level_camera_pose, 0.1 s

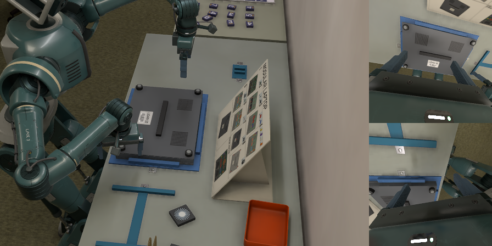R -181 1127 1200, -6 97 22, -98 -2 -18, 110. L 22 979 1483, 0 100 0, -12 0 -99, 110. Base. Camera 1220, 1 64 77, 100 -2 0
R455782550494597522402498482110 L505745621500600500488500401110 B500500500

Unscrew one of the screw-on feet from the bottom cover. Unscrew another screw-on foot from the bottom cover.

R455782556494598517401497483110
